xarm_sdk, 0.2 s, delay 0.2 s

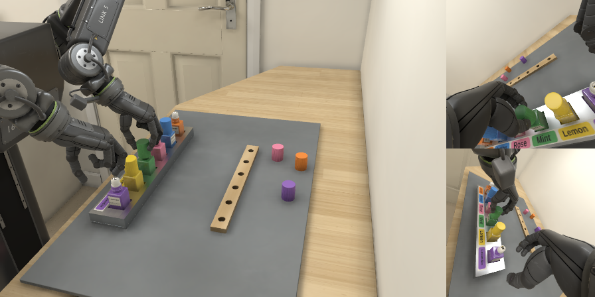R 419 -194 136, 0 0 -100, 71 71 0, 40, tips 13 13 104, 20 65 106, 6 66 105, -8 34 56, -18 33 50. L 419 -32 100, 0 0 -100, -95 -30 0, 19, tips 11 -23 104, 21 -54 105, 4 -55 105, -9 -36 47, -18 -35 43. Base. Camera 786 -661 499, -25 83 -51, 96 27 -3
right.set_servo_cartesian([419.1, -193.8, 136.0, -179.9, 0.0, 134.9])
right.set_gripper_position(420)
right.move_thumb(12.5, 13.1, 104.5)
right.move_index(20.3, 65.4, 105.6)
right.move_middle(5.6, 65.8, 105.3)
right.move_ring(-8.3, 33.5, 55.6)
right.move_little(-17.6, 32.5, 50.1)
left.set_servo_cartesian([418.9, -31.9, 100.5, -179.9, 0.2, -72.4])
left.set_gripper_position(200)
left.move_thumb(11.2, -23.0, 104.0)
left.move_index(20.7, -54.1, 104.8)
left.move_middle(4.3, -55.0, 104.9)
left.move_ring(-8.8, -35.8, 47.1)
left.move_little(-18.3, -34.8, 43.0)
base.move(0.0, 0.0, 0.0)

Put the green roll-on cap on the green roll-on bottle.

right.set_servo_cartesian([419.8, -192.3, 135.9, -179.8, 0.0, 134.9])
right.set_gripper_position(423)
right.move_thumb(12.6, 13.0, 104.5)
right.move_index(20.3, 65.6, 105.6)
right.move_middle(5.6, 65.9, 105.3)
right.move_ring(-8.3, 33.4, 55.6)
right.move_little(-17.3, 32.6, 50.1)
left.set_servo_cartesian([418.6, -29.6, 98.4, -180.0, -0.3, -131.0])
left.set_gripper_position(47)
left.move_thumb(12.4, -45.3, 96.0)
left.move_index(18.6, -42.1, 100.9)
left.move_middle(4.3, -43.4, 100.2)
left.move_ring(-9.0, -36.0, 46.7)
left.move_little(-18.0, -34.7, 43.0)
